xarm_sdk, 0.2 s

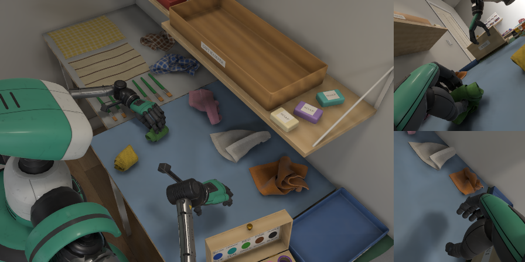R 441 -208 129, 1 0 -100, 99 11 1, 60, tips 15 9 124, 21 84 125, 4 84 125, -13 85 121, -27 87 109. L 496 205 36, 15 -71 -69, -15 68 -72, 15, tips 15 -33 123, 21 -63 125, 4 -63 125, -13 -59 121, -28 -60 109. Base. Camera 79 -652 1092, 39 54 -75, 82 -57 1
right.set_servo_cartesian([441.1, -207.9, 128.7, 179.7, 0.1, 96.5])
right.set_gripper_position(530)
right.move_thumb(15.2, 9.4, 124.3)
right.move_index(21.0, 84.2, 125.2)
right.move_middle(4.0, 84.4, 125.1)
right.move_ring(-12.9, 84.5, 121.2)
right.move_little(-27.2, 87.2, 109.2)
left.set_servo_cartesian([496.2, 204.7, 35.6, -133.7, -0.1, -167.9])
left.set_gripper_position(133)
left.move_thumb(15.5, -33.1, 123.3)
left.move_index(21.4, -63.2, 124.8)
left.move_middle(4.0, -63.0, 125.4)
left.move_ring(-12.8, -58.9, 121.4)
left.move_little(-27.9, -60.2, 109.3)
base.move(0.0, 0.0, 0.0)

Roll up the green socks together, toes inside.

right.move_index(20.9, 83.9, 125.1)
right.move_middle(4.0, 84.8, 125.1)
left.set_servo_cartesian([495.5, 207.8, 36.3, -140.0, -0.2, -167.4])
left.set_gripper_position(111)
left.move_index(20.4, -62.7, 124.8)
left.move_middle(4.0, -63.3, 124.7)
left.move_ring(-12.8, -61.9, 121.4)
left.move_little(-27.9, -63.7, 109.3)
base.move(-0.2, 0.2, 0.0)
